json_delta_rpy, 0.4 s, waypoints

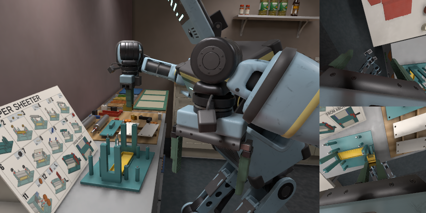R 404 -143 228, -1 -1 -100, -39 -92 1, 20. L 329 418 240, 0 0 -100, 70 -71 -1, 110. Base. Camera 506 747 471, -24 -93 -27, -97 24 3

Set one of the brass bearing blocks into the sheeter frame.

{"right": {"position": {"x": -0.1, "y": 33.0, "z": -30.0}, "rotation": {"roll": 0.1, "pitch": 0.0, "yaw": -0.2}, "grip": 0.11}, "left": {"position": {"x": -0.6, "y": -0.1, "z": -1.2}}, "base": {"forward": 0.2, "left": 0.4, "turn_left": 0.0}}
